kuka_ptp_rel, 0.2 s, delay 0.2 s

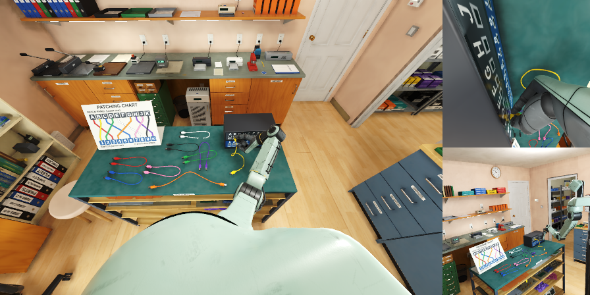R joints 60 35 69 46 -102 118, 566 -437 987, 92 35 -16, -24 19 -95, 0, tips 14 43 148, 22 65 151, 8 54 76, -13 52 67. Torso joints 703. Base. Head -31 52. Camera 92 -40 1677, 53 -32 -79, -51 -86 0

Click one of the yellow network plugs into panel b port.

PTP_REL {A1 0.11, A2 1.16, A3 -2.23, A4 0.17, A5 -0.45, A6 -1.45}
